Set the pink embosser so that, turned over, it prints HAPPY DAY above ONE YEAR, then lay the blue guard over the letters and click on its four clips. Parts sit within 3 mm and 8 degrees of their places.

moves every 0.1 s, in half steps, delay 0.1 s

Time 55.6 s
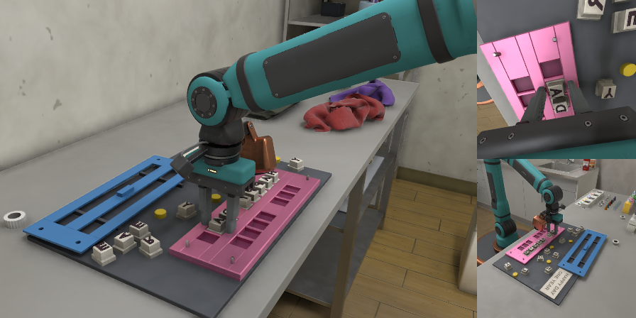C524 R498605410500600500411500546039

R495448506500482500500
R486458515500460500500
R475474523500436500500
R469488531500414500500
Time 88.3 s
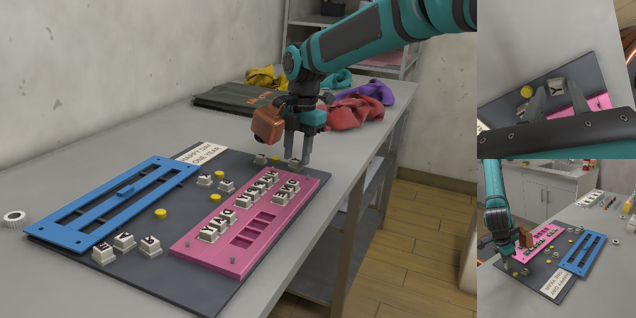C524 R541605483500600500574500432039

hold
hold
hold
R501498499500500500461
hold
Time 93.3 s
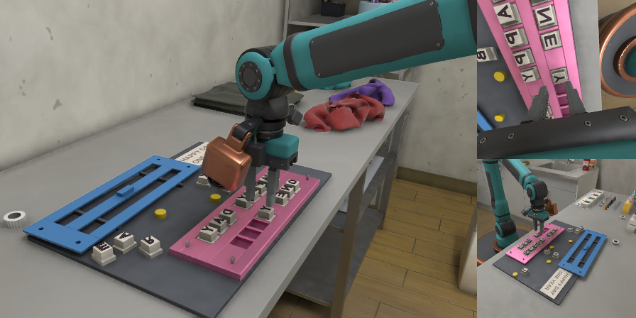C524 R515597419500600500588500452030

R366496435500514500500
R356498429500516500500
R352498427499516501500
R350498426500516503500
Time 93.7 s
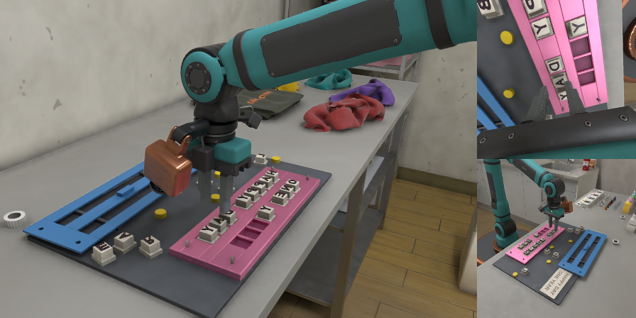C524 R494596409501600500584499445030

R350500426500516503500
R355502427499516501500
R357508430499514501500
R376516439499512501500
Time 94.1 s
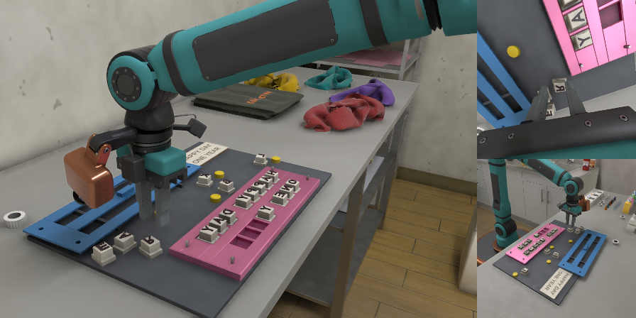C524 R470597398501600500578500438030

R404524454500510503500
R438522470
R468514484
hold
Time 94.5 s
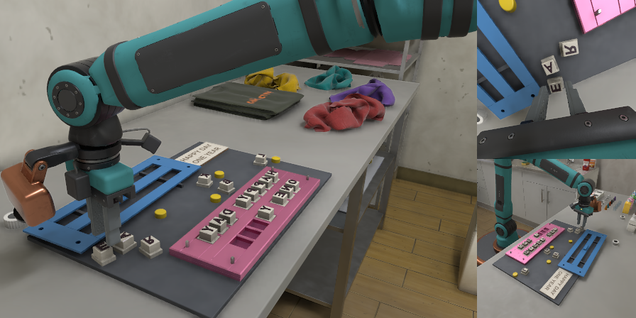C524 R454600390501600500575500434030

hold
hold
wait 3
R503496503
hold
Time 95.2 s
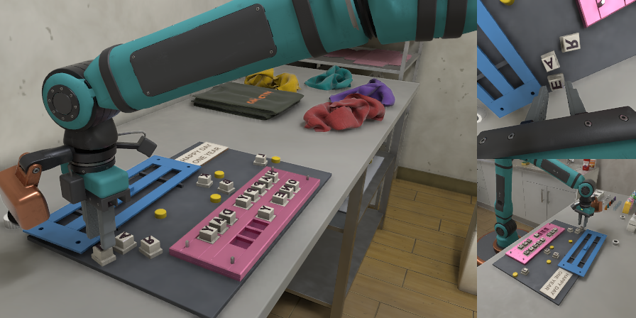C524 R453601390500600500575500434030

hold
hold
R503498500
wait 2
R503514500500502500500
R503528500
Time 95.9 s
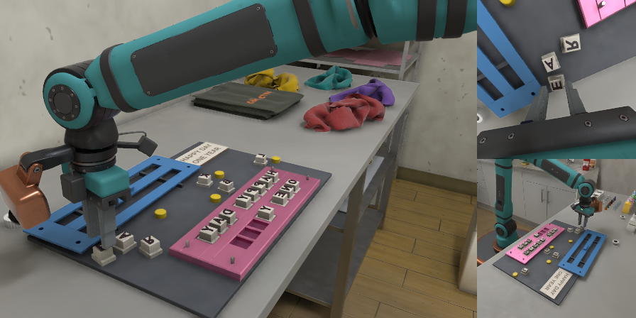C524 R453601390500600500575500434030

R503536500
R503530500
R503518500
hold
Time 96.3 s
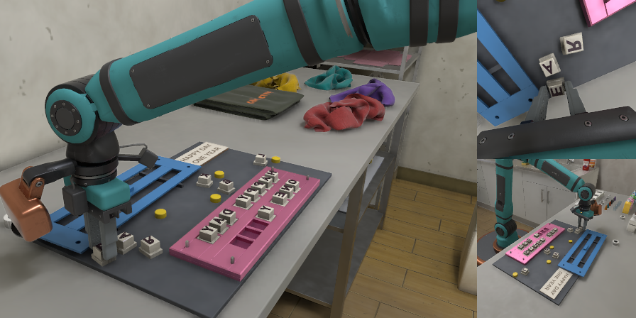C524 R453606390500600500574500433030

hold
hold
hold
R503498500500500500470
hold
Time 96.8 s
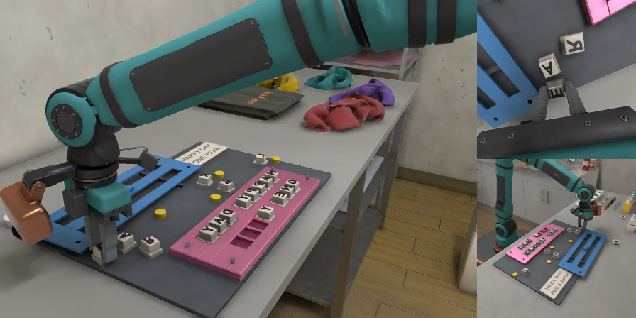C524 R453607390500600500574500433030

hold
hold
R501486499
R501466499
R507446501500508500500
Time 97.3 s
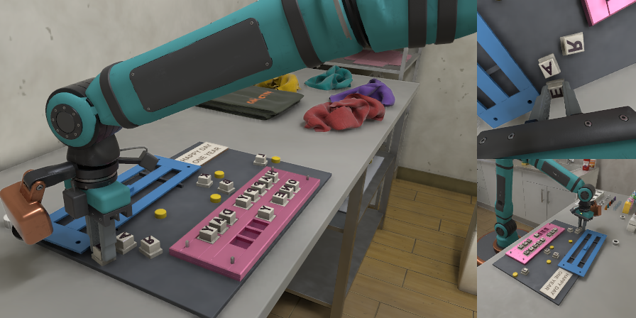C524 R454607390500600500574500433022

R516434507500520500500
R534442513500542500500
R554458521500568500500
R572476526500592500500
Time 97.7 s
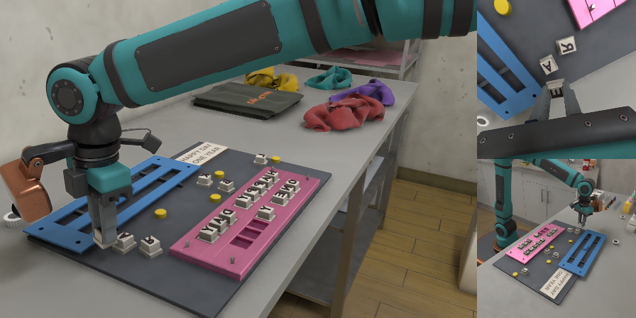C524 R455598391500600500567500426022

R583488531500608500500
R589496534500616500500
R592496534500618500500
R593498535500620500500
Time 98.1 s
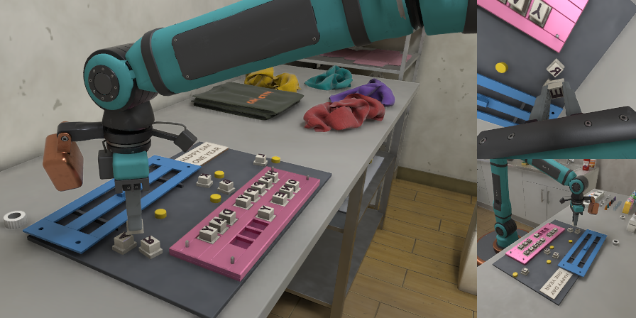C524 R467596396500600500518500402022

R595498534501620499500
R593498535501620499500
R593498535501620499500
R592496534503620500500
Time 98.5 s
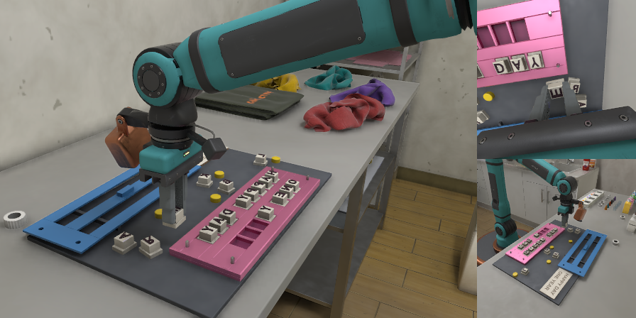C524 R482596401500600499452499412022

R592498534501620499500
R592498534501620499500
R592498534500622500500
R592498534501618499500
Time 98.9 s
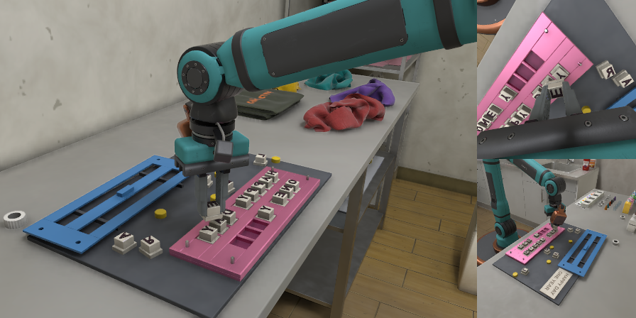C524 R497596407500600499408500462022

R589500531501614499500
R576506527501600499500
R559516522501578499500
R539518514500550500500
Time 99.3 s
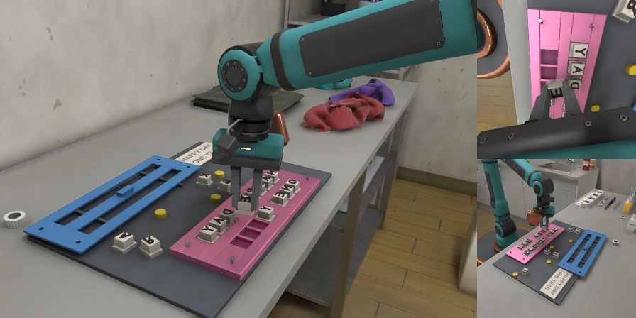C524 R511596412500600500403500525022

R521514506500526500500
hold
hold
hold
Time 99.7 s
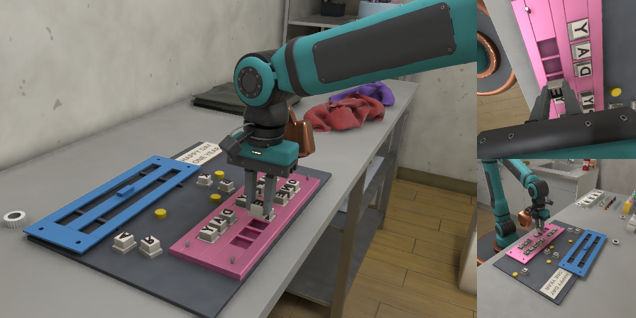C524 R516599414500600500411500546022

hold
hold
hold
R500498497
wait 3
R500514500
R500530500
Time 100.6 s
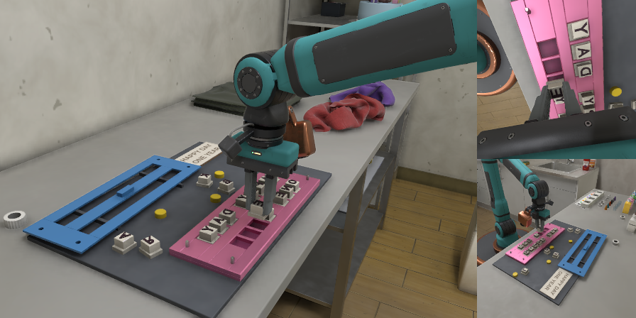C524 R516599414500600500411500546022

R500536500
R503532500
R503520500
R501512499
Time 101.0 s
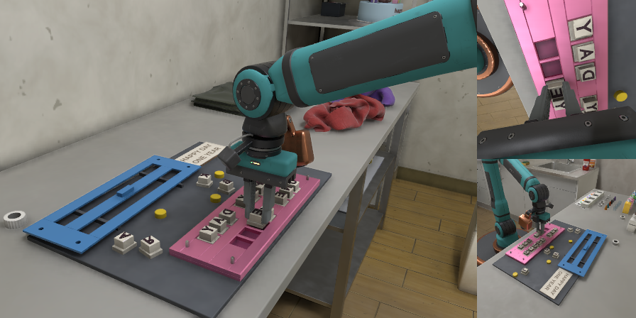C524 R516604414500600500411500546022

hold
R501502499
hold
hold
R501498499500500500517
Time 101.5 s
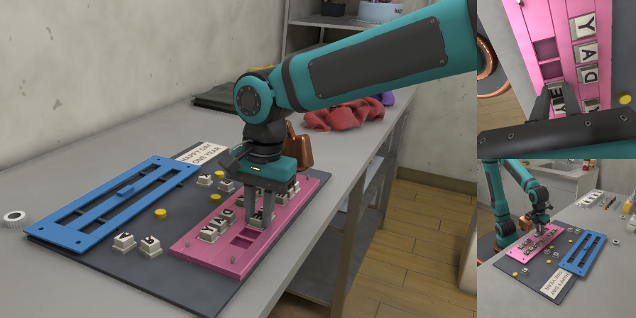C524 R516606414500600500411500546022

hold
hold
hold
R501486499
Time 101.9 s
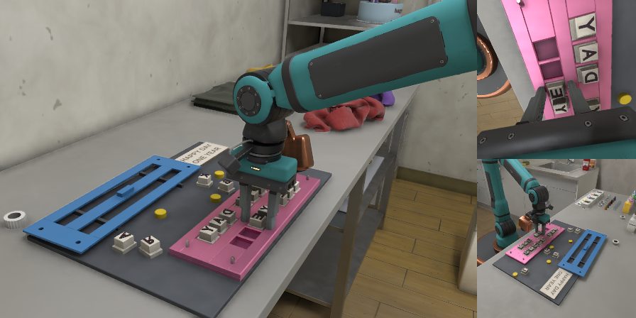C524 R516606414500600500411500546039

R501466499
R493450496500494500500
R477446492500482500500
R447458483500460500500
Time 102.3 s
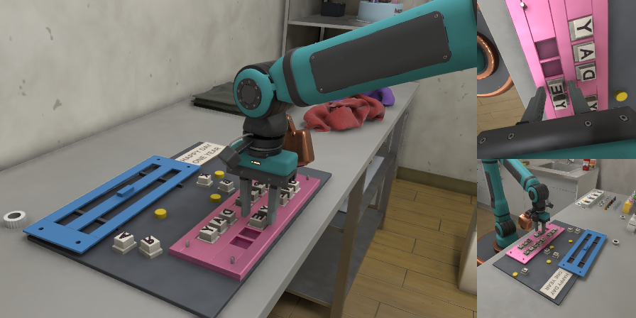C524 R515602414500600500411500546039

R411476475500434500500
R383488464500410500500
R361496458500394500500
R351498454500386500500
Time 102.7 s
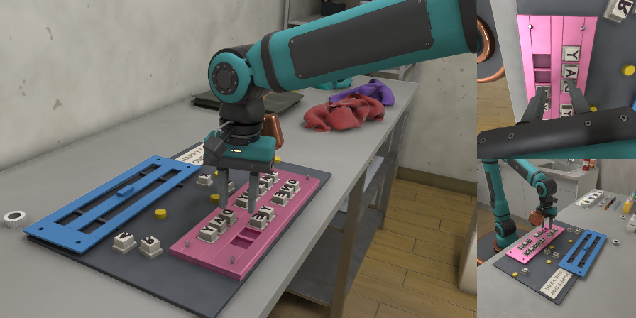C524 R504597411500600500401500516039

R347498453499384501500
R348502454499384501500
R353508456499388501500
R373516461499402501500
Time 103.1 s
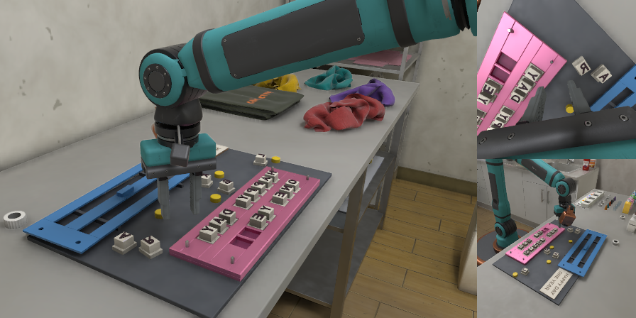C524 R479597404501600500411501454039

R401522471499424501500
R436522481500450503500
hold
R488506495
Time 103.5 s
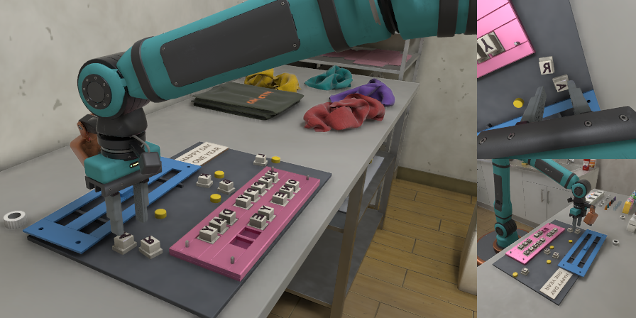C524 R461600398501600500442501418039

hold
hold
hold
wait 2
R501496501
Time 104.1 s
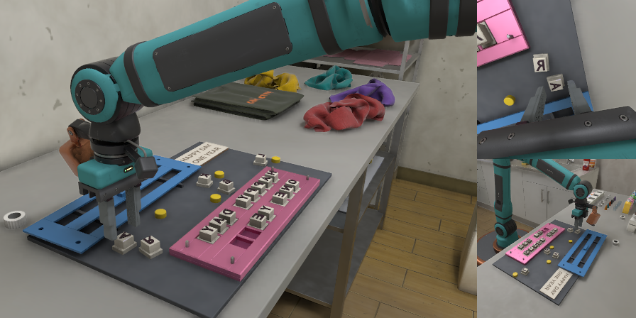C524 R460601398500600500446500416039

R503496503
hold
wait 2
R503514500500498500500
R503530500
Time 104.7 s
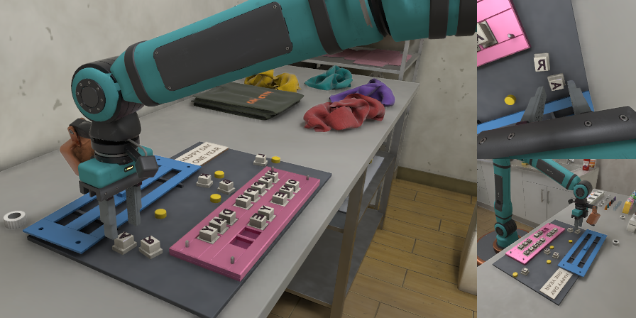C524 R460601398500600500446500416039

R503536500
R503530500
R503518500
hold
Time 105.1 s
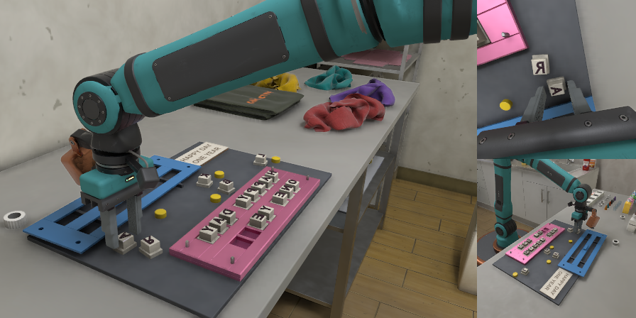C524 R460606398500600500447500415039

hold
hold
hold
R501498499500498500461
hold
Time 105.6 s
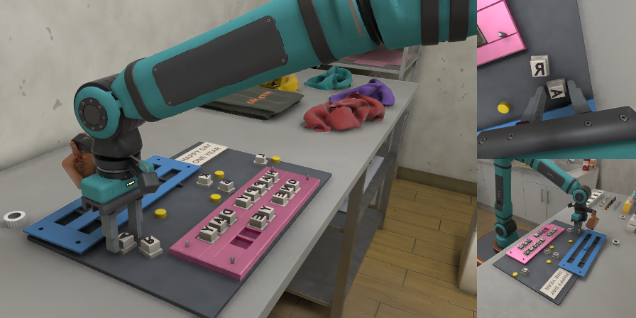C524 R460607398500600500447500415039

hold
hold
hold
hold
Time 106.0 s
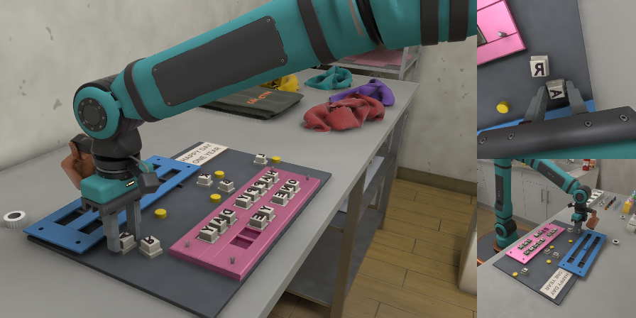C524 R460607398500600500447500415024

hold
hold
R501486501
R501466501
R510446501500508500500
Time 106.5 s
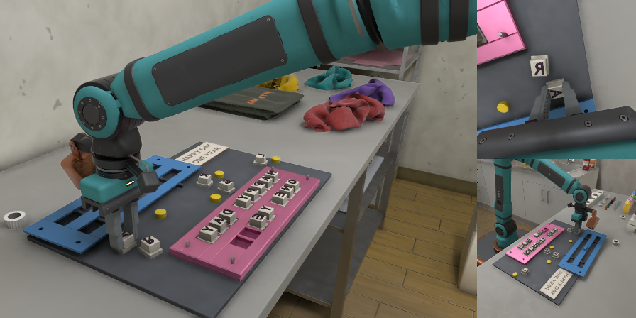C524 R460606398500600500447500415022

R524436503500520500500
R553442508500542500500
R585458514500566500500
R614476519500590500500
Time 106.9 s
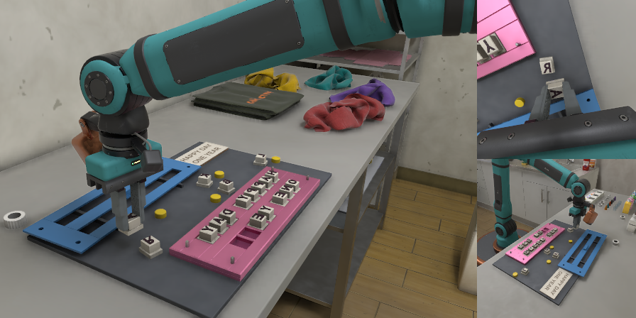C524 R464597399500600500436500423022

R632488522500606500500
R639494523500614500500
R645496523500616500500
R644498522501616499500
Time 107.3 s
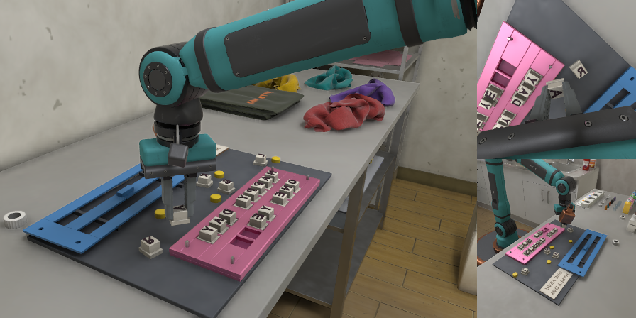C524 R485595402500600499404499472022

R638500522501612499500
R620508518501598499500
R594518514501576499500
R563520509500550497500
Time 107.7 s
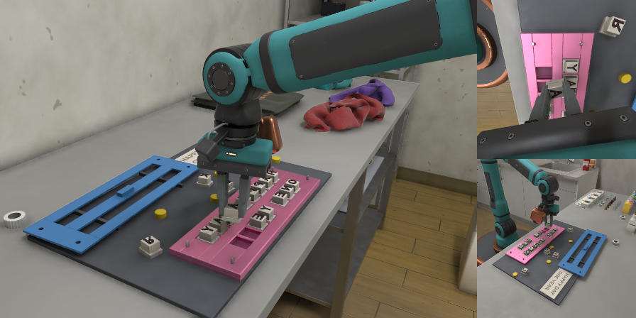C524 R506596406499600500405499531022

R534514504
R514506502
R506500500500504500500
hold
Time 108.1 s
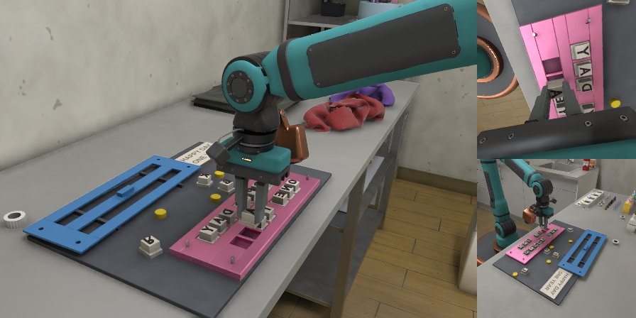C524 R512599407500600500411500546022

R501498499
R501502499
R501514499
R501528499
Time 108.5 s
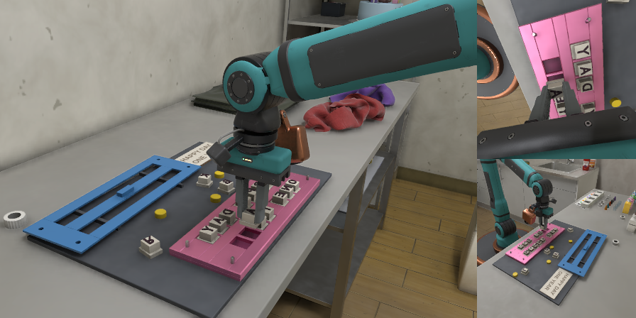C524 R512599407500600500412500547022

R501534499
R500530500
R500520500
R503512500
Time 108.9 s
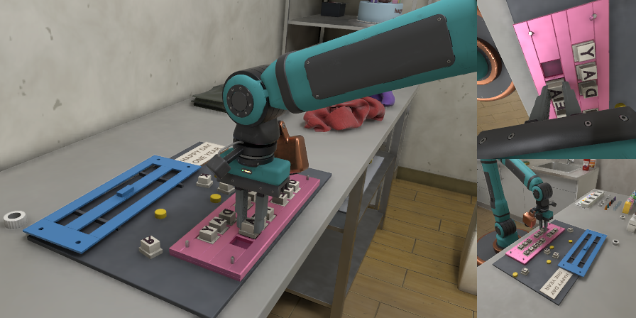C524 R512604407500600500412500547022

R503506500
hold
R501500499
hold
hold
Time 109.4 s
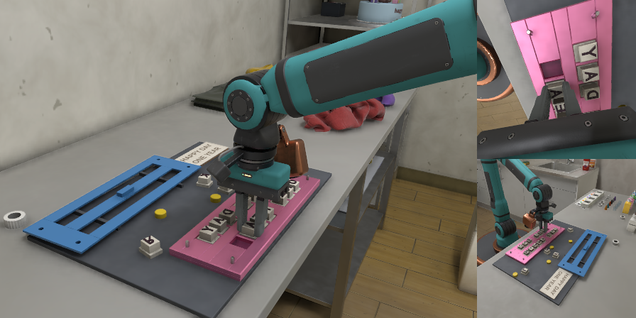C524 R512605407500600500412500547022

hold
hold
R500498497
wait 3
R501498499500500500517
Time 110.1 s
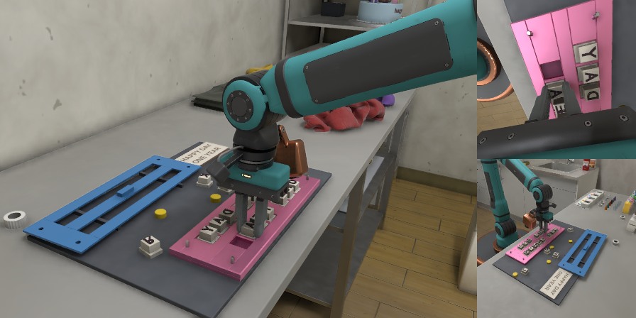C524 R512606407500600500412500547022

hold
hold
hold
R501486499
R501466499
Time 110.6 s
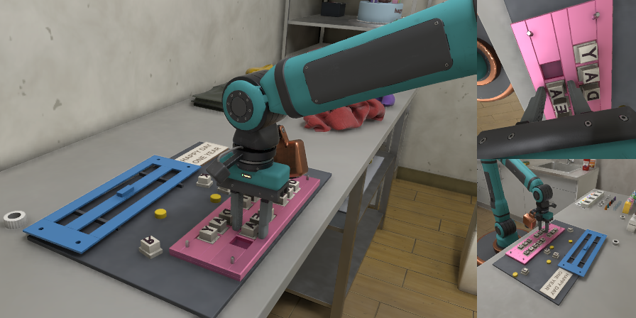C524 R512606407500600500412500547039

R493452496500502500500
R479448494500504500500
R450458486500508500500
R417474477500514500500
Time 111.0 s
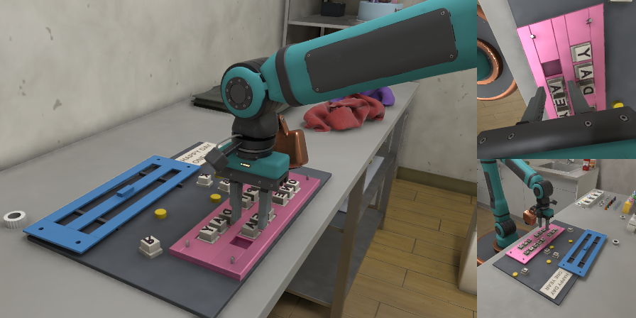C524 R511600406500600500412500547039

R390488468500520500500
R370496463499524501500
R364502461499524501500
R364506461500524503500
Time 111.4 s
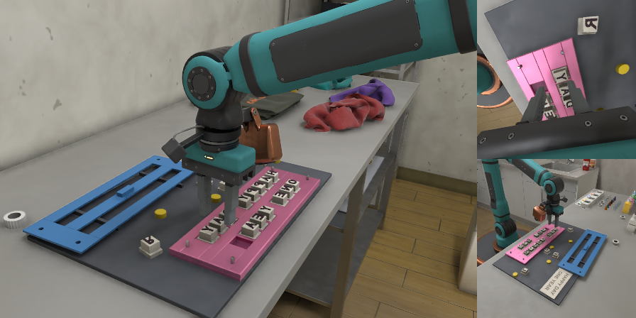C524 R495597402501600500417501556039

R380514465500520503500
R408522472499516501500
R440522482499510501500
R469514490
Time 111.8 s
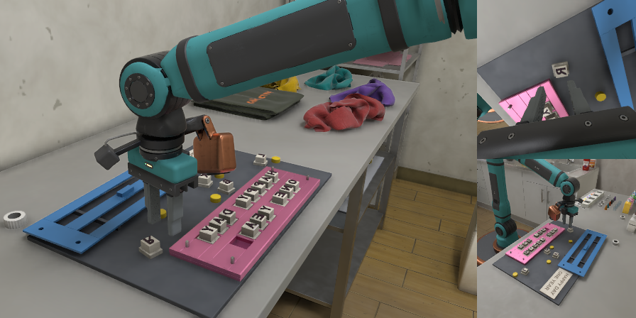C524 R475599397500600500424500565039

hold
hold
hold
hold
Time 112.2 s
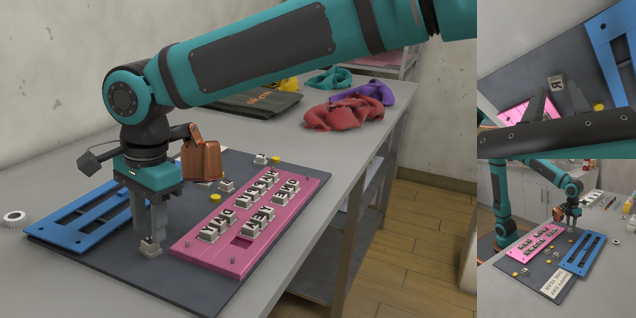C524 R471601395500600500426500567039

R503516500500502500500
R503530500
R503536500
R501530501500502500500
hold
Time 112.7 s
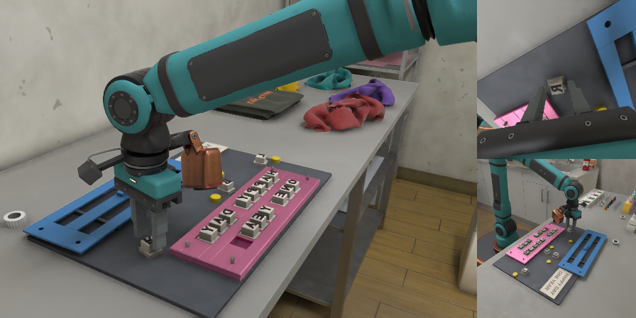C524 R471605395500600500426500567039

hold
hold
hold
R501498499500500500461
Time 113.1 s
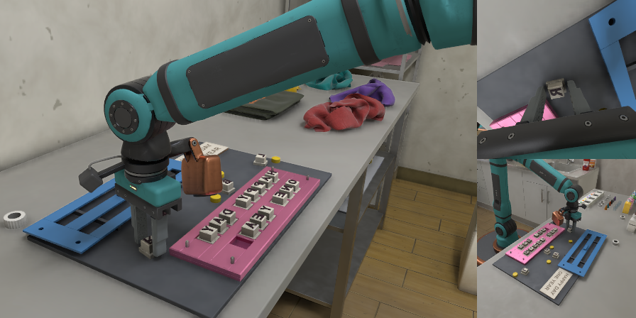C524 R471607396500600500427500568039

hold
hold
hold
R503494500
R503478500
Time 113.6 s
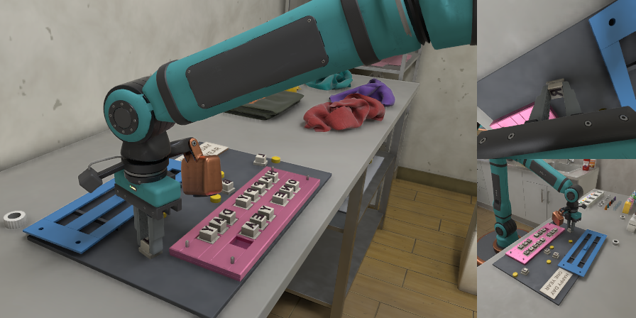C524 R471607395500600500427500568022

R503456500500498500500
R506440500500488500500
R513436501501472501500
R523450502500448500500
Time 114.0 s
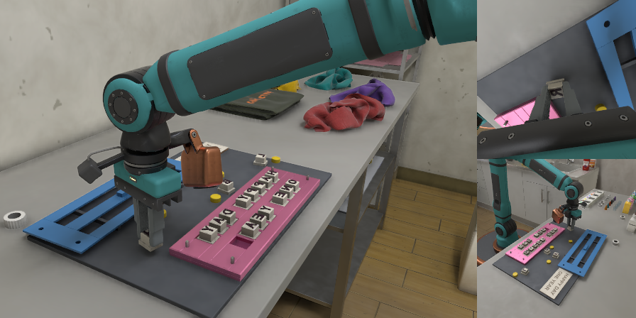C524 R471602395500600500425500567022

R533468503500424500500
R538484503500404500500
R543492504500394500500
R545496504500388500500
